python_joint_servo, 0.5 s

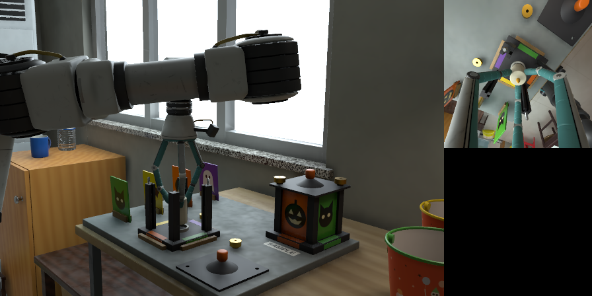R joints 107 49 -99 117 -83 86 70, 429 -134 906, -1 1 -100, -100 5 1, 32, tips 0 -22 199, 19 11 199, -19 11 199. Torso joints 281. Base. Camera -244 -946 1224, 70 70 -18, 71 -71 1
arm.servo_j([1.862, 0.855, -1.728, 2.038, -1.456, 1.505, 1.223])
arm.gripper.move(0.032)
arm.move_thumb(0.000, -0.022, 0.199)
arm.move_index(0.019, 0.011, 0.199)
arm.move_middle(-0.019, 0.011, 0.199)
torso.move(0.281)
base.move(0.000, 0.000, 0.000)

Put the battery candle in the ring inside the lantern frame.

arm.servo_j([1.849, 0.853, -1.734, 2.043, -1.471, 1.494, 1.230])
arm.gripper.move(0.017)
arm.move_thumb(0.000, -0.002, 0.193)
arm.move_index(-0.007, -0.004, 0.189)
arm.move_middle(0.007, -0.004, 0.189)
